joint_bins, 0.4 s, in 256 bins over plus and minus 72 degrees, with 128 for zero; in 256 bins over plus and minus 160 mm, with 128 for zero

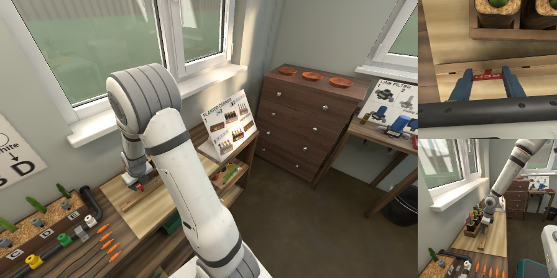R joints -8 26 123 7 15 -11, 548 78 86, 26 7 -96, 22 -97 -1, 46. Torso joints 408. Camera -7 100 730, 63 -45 -64, -59 -81 0

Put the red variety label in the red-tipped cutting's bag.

128 126 128 127 130 129 86 128
